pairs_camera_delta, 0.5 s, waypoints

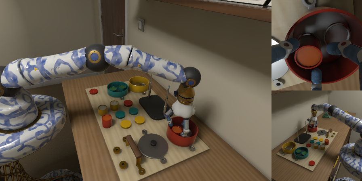R 193 158 722, 2 81 59, 92 22 -33, 52, tips 0 -38 146, 22 13 144, -33 19 147. Base. Camera 589, 5 -84 -54

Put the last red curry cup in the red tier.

position x=-78 y=-39 z=-2 rotation rx=+7.6 ry=-9.0 rz=-7.7 grip=+4 thumb thumb_x=+0 thumb_y=+1 thumb_z=+0 index index_x=+8 index_y=+5 index_z=+3 middle middle_x=+1 middle_y=-1 middle_z=+0 | base forward=+0 left=+0 turn_left=+0.0
